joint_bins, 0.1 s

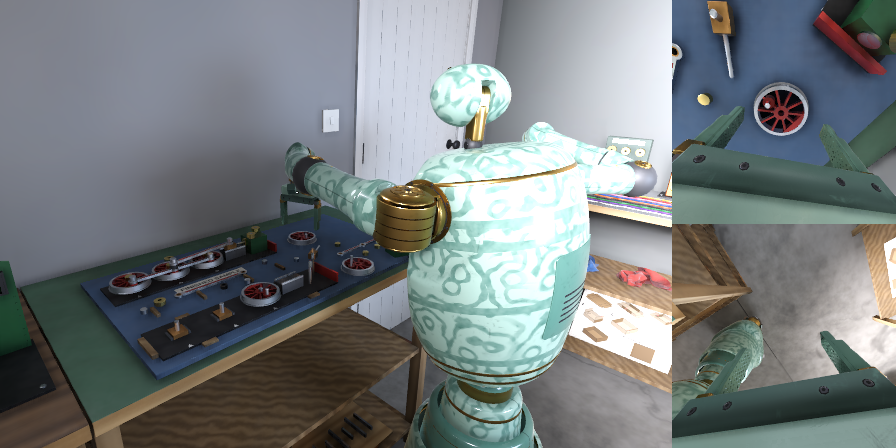R joints 105 135 -76 131 145 -129 -121, 170 -530 132, 2 -2 -100, -27 -96 1, 98. L joints 106 -4 -101 36 -112 105 -63, 640 30 69, 0 1 -100, 94 35 0, 105. Torso joints 253. Base. Camera -324 817 508, 67 -66 -33, -70 -72 1

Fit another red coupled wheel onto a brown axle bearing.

128 128 128 128 128 128 128 226 128 128 128 127 128 128 128 244 128 128 128 128
